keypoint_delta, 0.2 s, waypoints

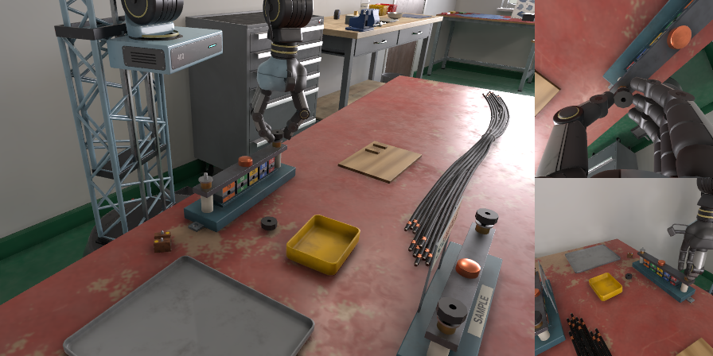R 33 355 926, -5 100 -1, -99 -5 -11, 27, tips 0 -27 176, 30 19 177, 0 23 178, -30 20 177. Camera 477, 1 47 88, 100 -3 0

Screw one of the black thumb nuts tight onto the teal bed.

R498501497483500487514501520t500502499i500500500r500500500
